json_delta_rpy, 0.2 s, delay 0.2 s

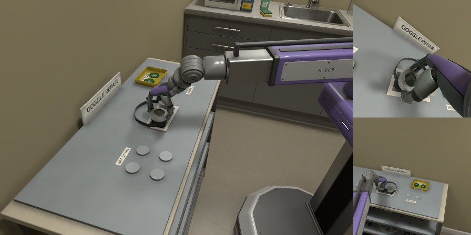R 734 -21 906, -1 0 -100, 84 -54 -1, 64, tips 14 8 122, 24 87 123, 6 87 123, -8 31 77, -18 32 70. Base. Camera 686 752 1467, -2 -80 -60, -100 -2 5

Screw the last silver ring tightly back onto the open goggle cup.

{"arm": {"position": {"x": -0.4, "y": -0.4, "z": 0.7}, "rotation": {"roll": 0.3, "pitch": 0.1, "yaw": 22.3}}}
